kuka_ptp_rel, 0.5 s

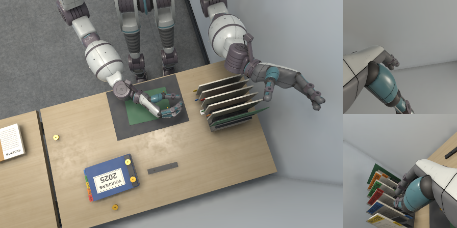R joints -4 16 -22 104 104 -36 -4, 439 85 139, -13 99 0, 99 13 1, 9, tips 22 43 154, 30 73 154, 6 73 154. L joints 2 12 5 130 114 31 -3, 572 374 524, 81 -17 56, -22 -97 2, 119, tips 21 14 152, 30 -130 154, 6 -130 154. Torso joints 569. Base. Camera 692 11 1189, -19 3 -98, 15 99 1

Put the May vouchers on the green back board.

R: PTP_REL {A1 -0.17, A2 0.01, A3 -0.28, A4 0.38, A5 -0.47, A6 0.35, A7 0.14}
L: PTP_REL {A1 -0.41, A2 0.15, A3 0.51, A4 0.29, A5 0.23, A6 -0.16, A7 0.38}
SET_base({forward -10.5, left 9.5, turn_left -0.92})
